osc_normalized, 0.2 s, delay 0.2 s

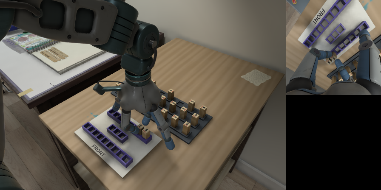R 506 -121 58, 0 0 -100, 100 0 0, 19, tips 0 -19 157, 105 0 152, 0 19 157, -105 0 152. Base. Camera 236 -398 499, 54 53 -65, 68 -73 -3

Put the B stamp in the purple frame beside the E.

[0.155, -0.112, 0.048, 0.000, 0.000, 0.000, 0.73, 0.000, 0.000, 0.000, 0.020, 0.000, -0.012, 0.000, 0.000, 0.000, -0.022, 0.000, -0.018, 0.000, 0.000, 0.000]
